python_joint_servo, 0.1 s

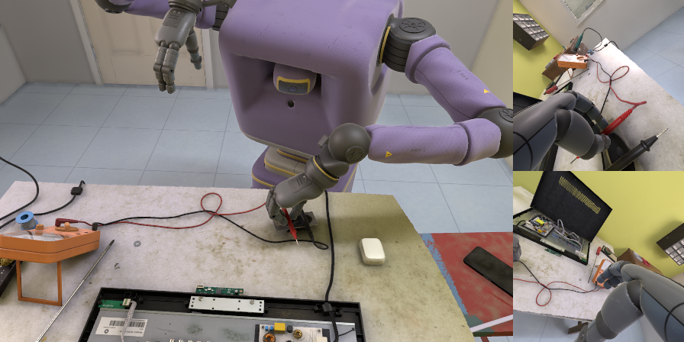R joints 125 32 -74 114 -102 102 -101, 526 -107 271, 0 0 -100, 100 0 0, 83, tips 17 -11 104, 26 92 107, 7 92 107. L joints 93 49 -80 108 75 -57 11, 579 156 46, 0 0 -100, -66 75 0, 6, tips 17 -27 106, 26 -49 107, 7 -49 107. Torso joints 160. Camera 1064 341 610, -67 -35 -65, -47 88 0
right.servo_j([2.181, 0.556, -1.290, 1.985, -1.776, 1.777, -1.771])
right.gripper.move(0.083)
right.move_thumb(0.017, -0.011, 0.104)
right.move_index(0.026, 0.092, 0.107)
right.move_middle(0.007, 0.092, 0.107)
left.servo_j([1.630, 0.851, -1.394, 1.888, 1.317, -0.990, 0.198])
left.gripper.move(0.006)
left.move_thumb(0.017, -0.027, 0.106)
left.move_index(0.026, -0.049, 0.107)
left.move_middle(0.007, -0.049, 0.107)
torso.move(0.160)

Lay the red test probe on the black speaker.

left.servo_j([1.620, 0.858, -1.399, 1.911, 1.261, -0.992, 0.281])
left.gripper.move(0.000)
left.move_thumb(0.017, -0.031, 0.105)
left.move_index(0.026, -0.047, 0.106)
left.move_middle(0.007, -0.049, 0.106)
